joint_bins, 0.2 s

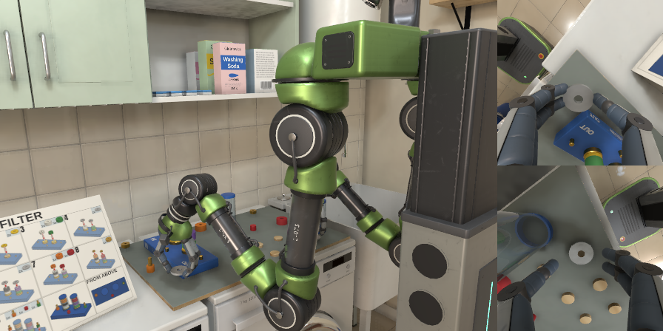R joints -16 -3 136 -25 -99 -151, 431 -168 62, 0 -1 -100, -91 41 0, 64, tips 0 -41 145, 12 40 147, -12 40 147. L joints 18 0 137 -13 -99 -166, 421 359 82, 0 0 -100, 78 62 0, 35, tips 0 26 145, 12 -25 146, -12 -26 147. Torso joints 566. Base. Camera -416 737 546, 79 -58 -21, -60 -80 -3

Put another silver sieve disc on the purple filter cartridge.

128 128 128 128 128 128 131 128 128 128 128 128 128 128 128 128 110 150 118 121 115 130 40 128 128 128 128 128 128 128 128 128 128 128 128 128
